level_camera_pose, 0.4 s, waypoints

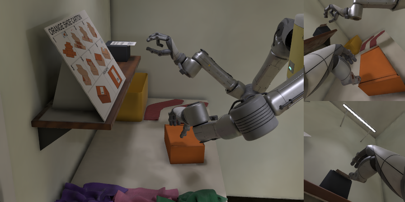R -7 350 1687, -100 -4 6, 4 -100 1, 24, tips 15 30 134, 26 70 135, 7 71 136, -11 43 71. L 124 642 1382, -12 91 38, 29 40 -87, 52, tips 13 -17 134, 25 -85 135, 6 -84 135, -11 -85 131. Base. Camera 803, 0 35 94, 100 -1 0
R498587672400496506504400501024t500500500i500500500m500500500r500500500 L531660595488591538529540413052t500500500i500500500m500500500r500500500 B500500500

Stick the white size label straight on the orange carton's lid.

R481587672400499508501400500024i500500501r499500500 L531661595488591538529540413052
